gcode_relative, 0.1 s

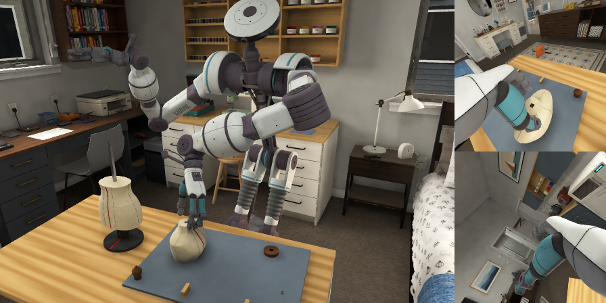R 603 -449 674, 87 49 6, 49 -87 2, 119, tips 21 -14 152, 30 130 154, 6 130 155. L 669 119 154, 28 -11 -95, -37 -93 0, 76, tips 21 -10 153, 30 -106 154, 6 -106 154. Camera 1344 821 754, -74 -57 -35, -60 80 -2

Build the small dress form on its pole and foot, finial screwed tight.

T2 G91 G1 X-0.1 Y-0.1 Z-5.6 A0.0 B0.0 C0.0 S66.1
